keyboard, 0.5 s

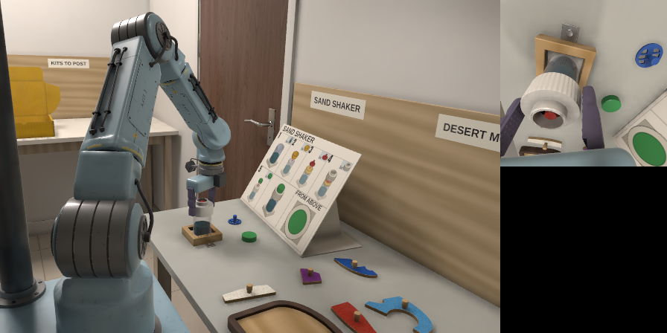R -91 420 1044, 0 100 -1, 55 0 84, 69. Base. Camera 510, 1 28 96, 100 -5 0

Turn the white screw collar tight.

> a34 s2 q62 j1
